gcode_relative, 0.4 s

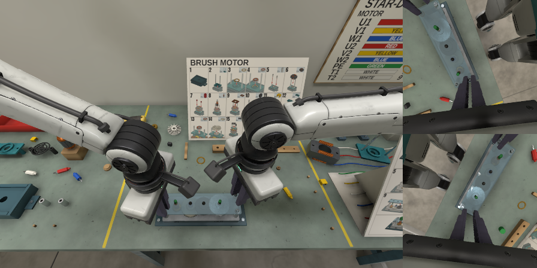R 327 -95 95, 0 0 -100, 93 36 0, 18. L 301 97 75, 0 1 -100, -97 25 1, 8. Base. Head 0 48. Camera 148 0 531, 67 0 -74, 0 -100 0

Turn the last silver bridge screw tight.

T1 G91 G1 X12.1 Y0.1 Z1.0 A-0.1 B-0.1 C51.3 S17.7
T2 G91 G1 X0.0 Y0.0 Z0.0 A-0.3 B-0.1 C-51.3 S0.4
